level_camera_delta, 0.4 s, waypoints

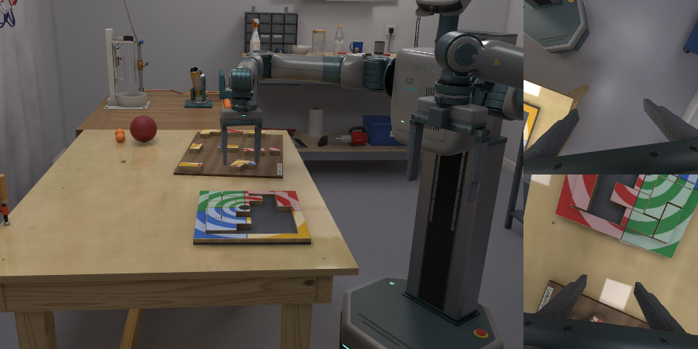R -55 527 1662, -1 100 0, -96 -1 -27, 94. L 364 361 1006, 0 100 0, 58 0 -81, 128. Base. Camera 620, 1 33 94, 100 -2 0

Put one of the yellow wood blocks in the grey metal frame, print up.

R493502622500422499500 L500500500500500500500
